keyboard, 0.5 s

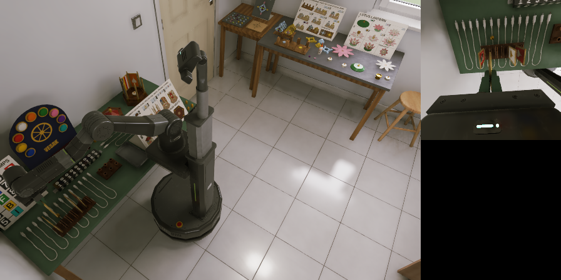R -764 1193 579, 0 100 0, 54 0 84, 3. Base. Camera 1469, 1 78 62, 100 -1 0

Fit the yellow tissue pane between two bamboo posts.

> d26 r38 w103 q5 x3
